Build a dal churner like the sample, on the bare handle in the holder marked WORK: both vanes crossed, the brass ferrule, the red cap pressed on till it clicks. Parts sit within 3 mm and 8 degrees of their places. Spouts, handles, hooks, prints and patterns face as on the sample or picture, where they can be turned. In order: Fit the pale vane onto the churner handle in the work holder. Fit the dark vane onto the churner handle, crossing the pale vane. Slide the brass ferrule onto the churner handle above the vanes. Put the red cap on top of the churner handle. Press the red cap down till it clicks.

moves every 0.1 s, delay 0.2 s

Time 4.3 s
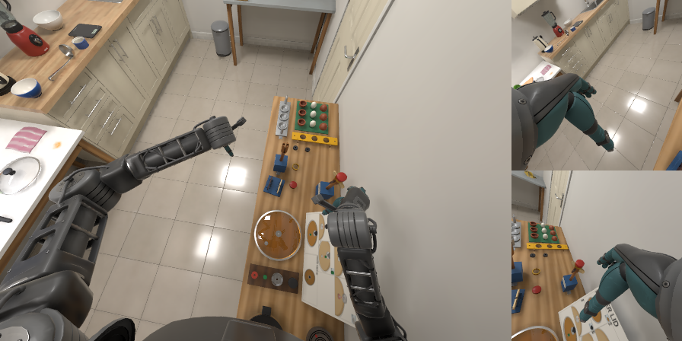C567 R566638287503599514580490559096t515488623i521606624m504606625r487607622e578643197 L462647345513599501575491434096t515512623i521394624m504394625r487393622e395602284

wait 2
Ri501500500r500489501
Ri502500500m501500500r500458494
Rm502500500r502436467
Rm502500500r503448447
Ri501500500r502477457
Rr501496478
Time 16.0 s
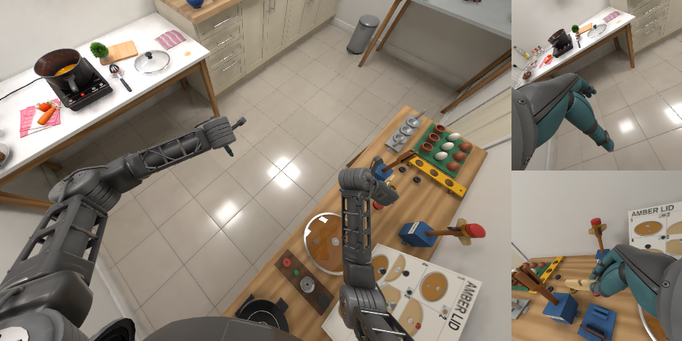C567 R626652305555570546564500423002t516538624i524555625m506555625r490542556e576643217 L465648343513599501575491435096t515512623i521394624m504394625r487393622e399603282

R527472529500495499500e516486528
R521482524e512488521
R515489517500498500500
R507495508
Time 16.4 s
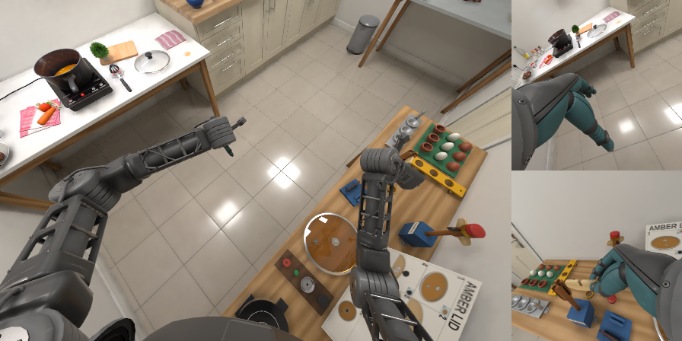C567 R636638316551570549569500428002t516538624i524555625m506555625r490543556e583638228 L465648344513599501575491435096t515512623i521394624m504394625r487393622e399603282

hold
hold
hold
hold
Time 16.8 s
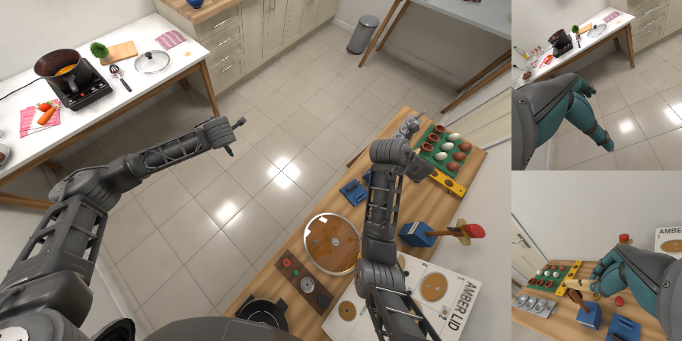C566 R634641317550571550570500429002t516538624i524555625m506555625r490543556e580642228 L461653341513599501575491435096t515512623i521394624m504394625r487393622e395608279

R499501501502500497500
R499502501503501493500
R503504504503502491500
R509504509503502491500
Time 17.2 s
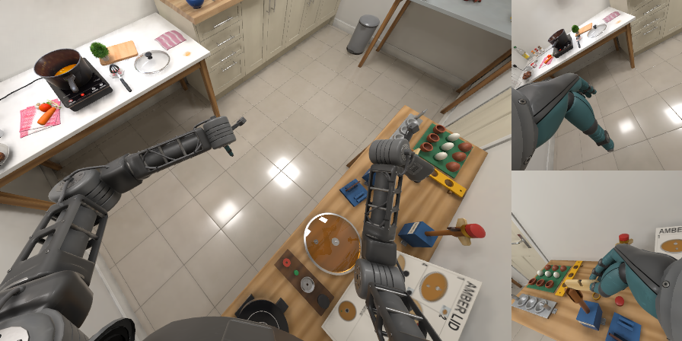C566 R634641317552568551570499429002t516538624i524555625m506555625r490543556e580643227 L462653341513599501575491435096t515512623i521394624m504394625r487393622e395608279

R517503515502502494500
R522502517501501497500
R519503515
R513505510
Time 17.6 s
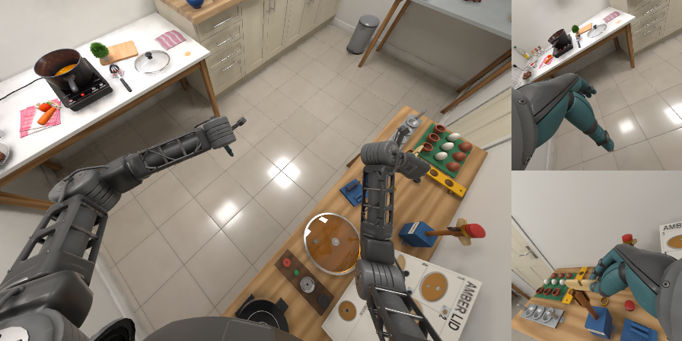C566 R639643321561561551568494427002t516538624i524555625m506555625r490543556e581641230 L461653341513599501575491435096t515512623i521394624m504394625r487393622e395608279

R506505505
hold
hold
hold
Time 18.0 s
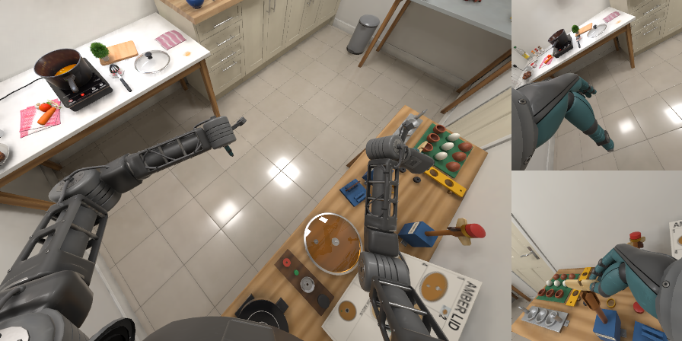C566 R644644325561561551568494427002t516538624i524555625m506555625r490543556e582639233 L461653341513599501575491435096t515512623i521394624m504394625r487393622e395608279

hold
R499503500
R499505500499500500500
R500508500
R500510500
R500512500
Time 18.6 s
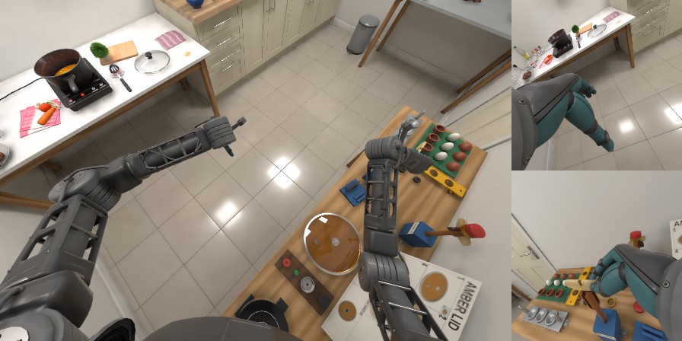C566 R644646325561561551568494427002t516538624i524555625m506555625r490543556e582639232 L461653341513599501575491435096t515512623i521394624m504394625r487393622e395608279

R500514500
R500515500t500512495
R500515500
R500514500
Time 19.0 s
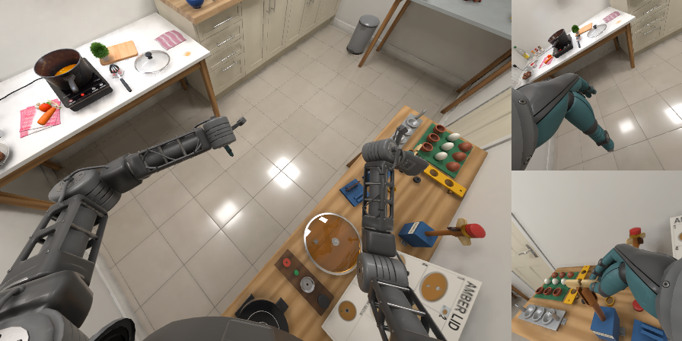C566 R644651325561561551568494427002t516538624i524555625m506555625r490543556e581640232 L461653341513599501575491435096t515512623i521394624m504394625r487393622e395608279

R500514500
R500514500e502500498
R500512500
R500507500
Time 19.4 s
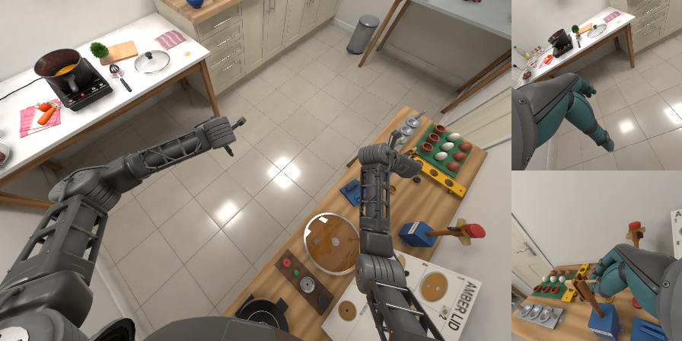C566 R644657325561561551568494427002t515538624i524555625m506555625r490543556e581641231 L461653341513599501575491435096t515512623i521394624m504394625r487393622e395608279

hold
hold
hold
hold
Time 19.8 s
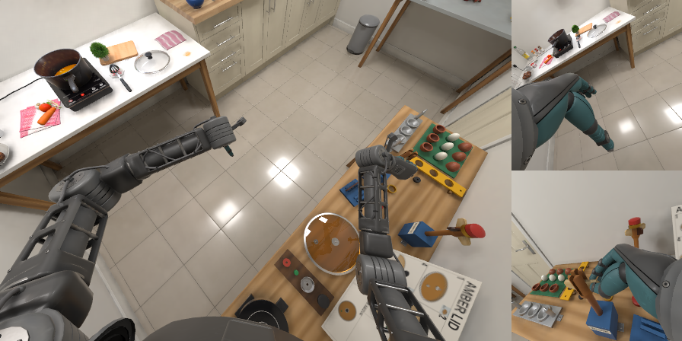C567 R648654327561561551568494427002t515538624i524555625m506555625r490543556e585635233 L465648344513599501575491435096t515512623i521394624m504394625r487393622e399603282

Rt500506499i499497499m500497499
Rt499500500i500499500m500499500
Rt500498500i500502500m500502500
Rt500497500i500504500m500504500
hold
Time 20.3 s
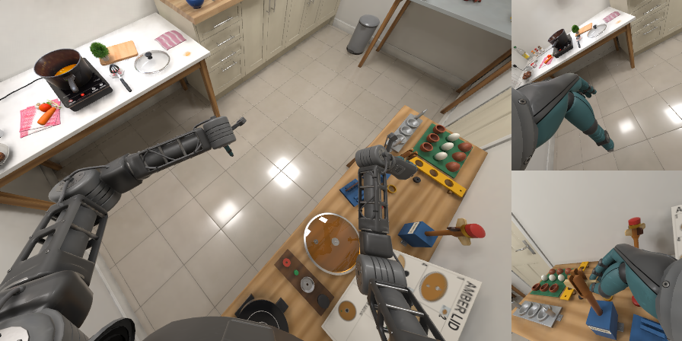C566 R644659325561561551568494427004t515536624i524555625m506555625r490543556e581641231 L461654341513599501575491435096t515512623i521394624m504394625r487393622e395608279

Rm500502500
Ri500502500m500502500r500499504
Rt500499500i500502500m500502500r500498506
R498499497t500494500i500506500m500506500r500498507
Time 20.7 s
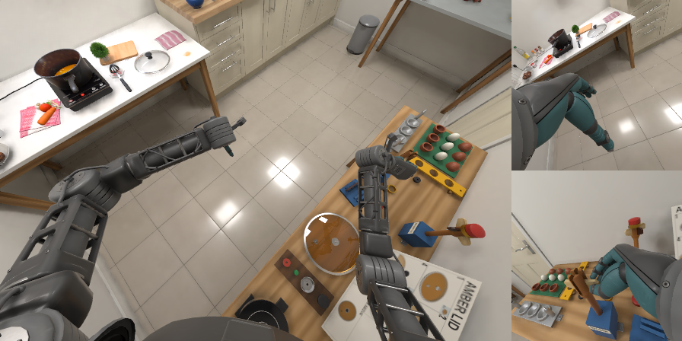C566 R644660325561561551568494427010t515535624i524559625m506559625r490542557e581641231 L461654341513599501575491435096t515512623i521394624m504394625r487393622e395608279

R492498492r500499505
R483499484500501501500m500504500r500500504
R472502478500501502500
R466512477499502504500
